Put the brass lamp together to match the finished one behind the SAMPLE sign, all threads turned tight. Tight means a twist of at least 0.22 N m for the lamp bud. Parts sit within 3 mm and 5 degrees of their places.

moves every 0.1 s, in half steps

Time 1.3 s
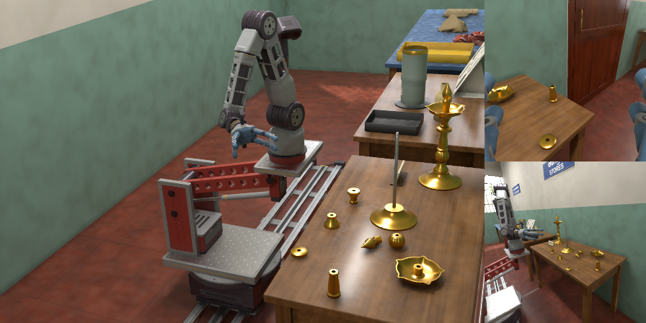C524 R495695705533507406406498467126t518426647i518574647m482574647r482426647e508610800

hold
R500496500
R500490500e498490502
R498478500e496478500
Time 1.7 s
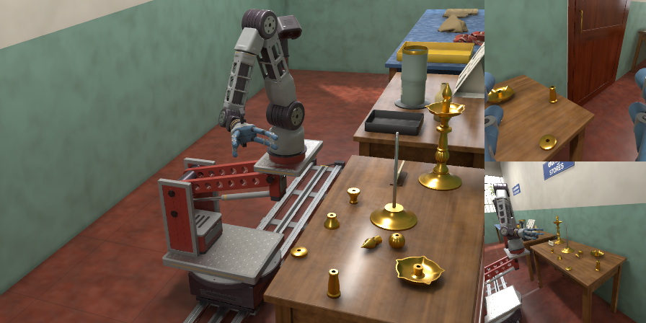C524 R495693705533507406406498467126t518426647i518574647m482574647r482426647e508609800

R498468502e492466501
R500460502e494458503
R498450502e497454510
R498446500e501454514
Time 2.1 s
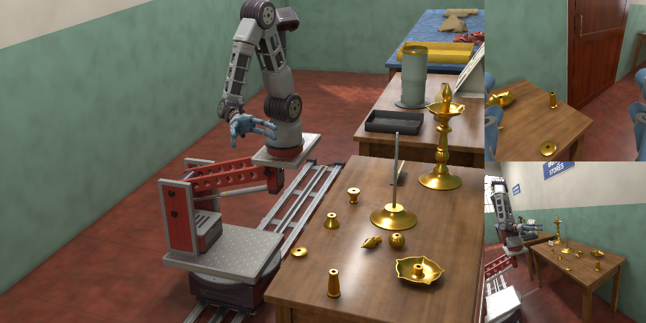C524 R494683705533507406406498467126t518426647i518574647m482574647r482426647e507600801

R498452500e497456510
R500458500e492458505
R500460502e490458505
R500458502e492458505
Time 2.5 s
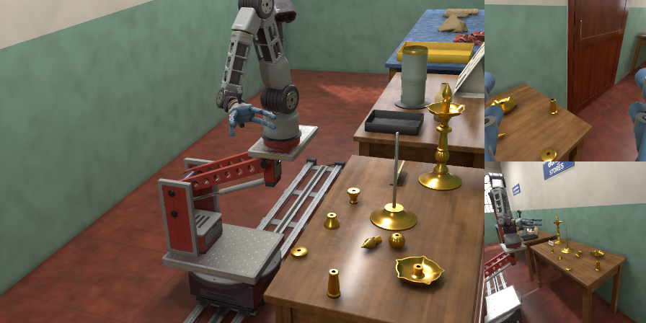C524 R494674705533507406406498467126t518426647i518574647m482574647r482426647e506591803

R498460500e490458505
R498460500e490458505
R500462500e488458505
R500458500e488458505
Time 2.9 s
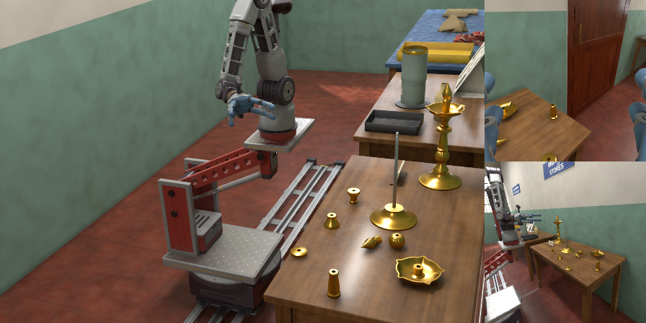C524 R494665705533507406406498467126t518426647i518574647m482574647r482426647e504582805

R498458500e487456507
R498458502e487458507
R500460500e487458507
R500460500e485458507
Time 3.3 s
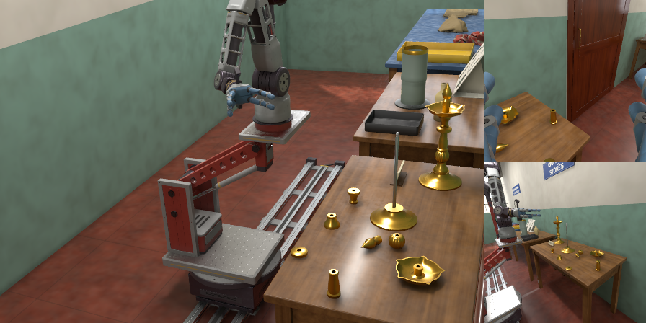C524 R494656705533507406406498467126t518426647i518574647m482574647r482426647e501572806

R500458500e485458509
R500460500e485458507
R502460500e483458507
R502462500e482458504
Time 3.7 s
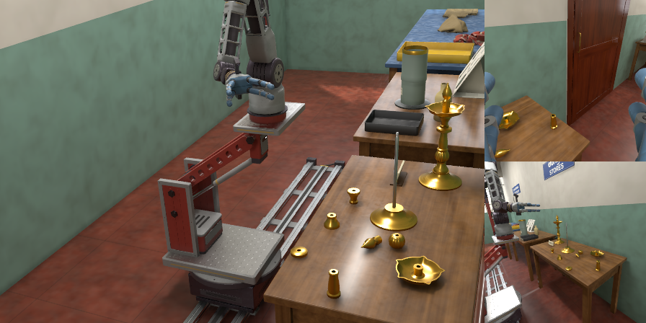C524 R494647705533507406406498467126t518426647i518574647m482574647r482426647e498563808

R504468500e478460500
R504478498e478468494
R504488498e488482495
R504498498
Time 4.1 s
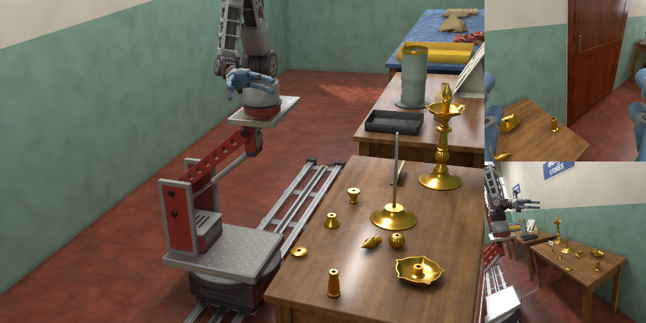C524 R495643705533507406406498467126t518426647i518574647m482574647r482426647e494557807

hold
hold
hold
R500498500
B500498500
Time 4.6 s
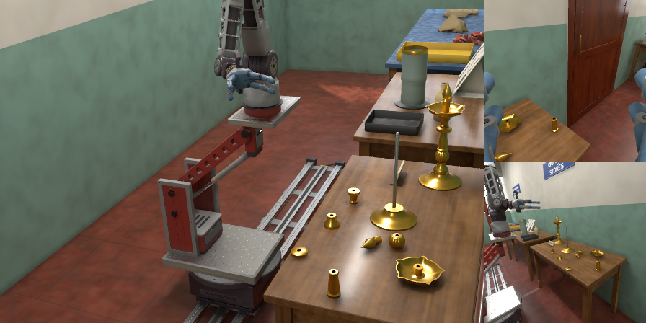C524 R495643705533507406406498467126t518426647i518574647m482574647r482426647e494557807

B500493500
B500486500
B500479500
B500472500
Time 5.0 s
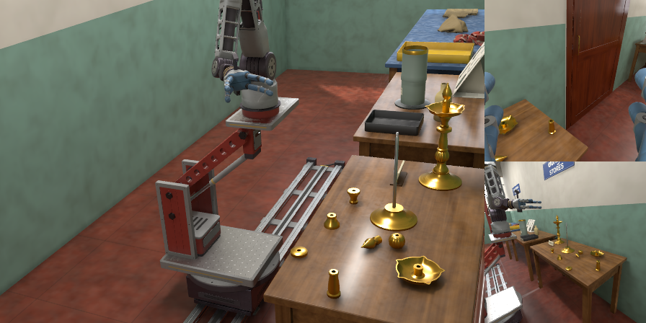C524 R492643699533507406406498467126t518426647i518574647m482574647r482426647e492557802

B500466500
B500460500
B500454500
B500449500
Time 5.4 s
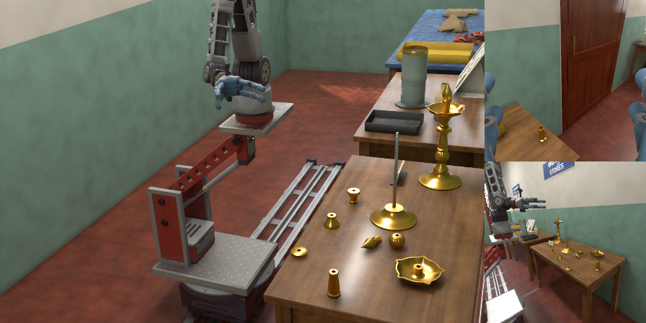C524 R486643685533507406406498467126t518426647i518574647m482574647r482426647e485557787

B500444500
B500440499
B500437499
B500434500
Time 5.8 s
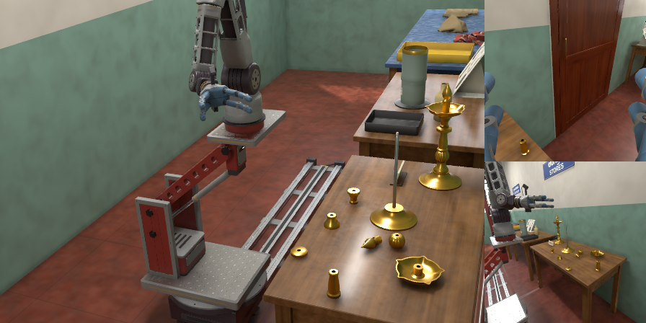C524 R475643661533507406406498467126t518426647i518574647m482574647r482426647e474557763

B500431500
B501429500
B501428500
B500427500
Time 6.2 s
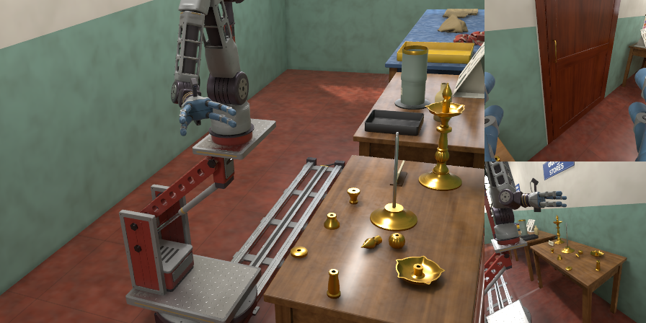C524 R463643633533507406406498467126t518426647i518574647m482574647r482426647e462557735

B500427500
B500428500
B500430499
B500432499
